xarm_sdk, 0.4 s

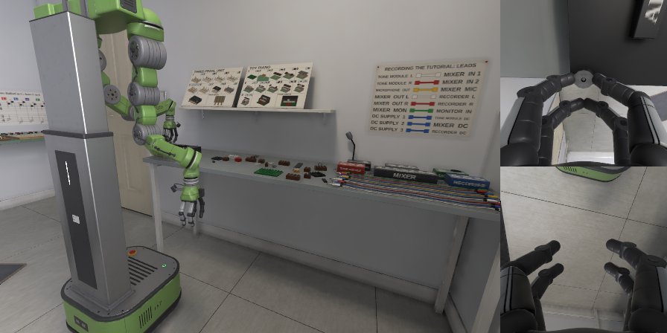R 36 -435 660, 0 0 -100, 98 22 0, 60, tips 18 -38 147, 18 38 147, -18 38 147, -18 -38 147. L 595 220 866, 0 7 -100, -100 0 0, 19, tips 19 17 146, 18 -18 146, -18 -5 142, -18 6 142. Base. Camera -655 -1023 1107, 88 42 -24, 44 -90 2
right.set_servo_cartesian([35.9, -434.8, 659.9, 179.9, 0.0, 102.5])
right.set_gripper_position(405)
right.move_thumb(18.4, -38.1, 146.6)
right.move_index(18.4, 37.9, 146.8)
right.move_middle(-18.4, 37.9, 146.8)
right.move_ring(-18.4, -37.9, 146.8)
left.set_servo_cartesian([595.0, 220.0, 866.4, 179.8, 3.9, -90.1])
left.set_gripper_position(131)
left.move_thumb(19.0, 17.2, 146.1)
left.move_index(18.4, -18.2, 146.3)
left.move_middle(-18.4, -4.9, 141.7)
left.move_ring(-18.4, 6.2, 142.1)
base.move(0.0, 0.0, 0.0)

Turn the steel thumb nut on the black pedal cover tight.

right.set_servo_cartesian([35.8, -435.0, 659.7, 179.8, 0.0, 102.5])
right.move_thumb(18.4, -38.6, 146.6)
right.move_index(18.4, 38.2, 146.8)
right.move_middle(-18.4, 38.2, 146.8)
right.move_ring(-18.4, -38.2, 146.8)
left.set_servo_cartesian([609.3, 214.1, 866.9, 180.1, 4.1, -141.6])
left.set_gripper_position(38)
left.move_thumb(18.4, 11.5, 144.3)
left.move_index(18.4, -9.4, 143.4)
left.move_middle(-18.4, -9.2, 143.1)
left.move_ring(-18.4, 10.7, 143.5)
base.move(0.0, -0.1, 0.0)
